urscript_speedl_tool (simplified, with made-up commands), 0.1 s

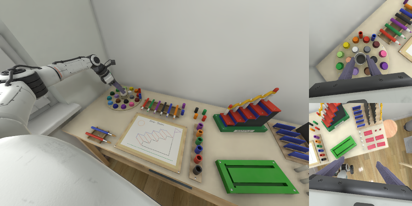R 492 170 -56, 12 98 13, 72 0 -69, 128. L -238 449 617, 37 90 23, 53 0 -85, 45. Base. Head 29 43. Camera 1276, 0 68 73, 100 0 0

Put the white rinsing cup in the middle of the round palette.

right: speedl(in_tool([0.000, 0.000, 0.000, 0.00, 0.00, 0.00]), a=5)
right: rq_move(0)
left: speedl(in_tool([-0.040, 0.003, 0.050, 0.00, 0.00, 0.00]), a=5)
left: rq_move(170)
set_base([0.000, 0.000, 0.00])
set_head([0.00, 0.00])
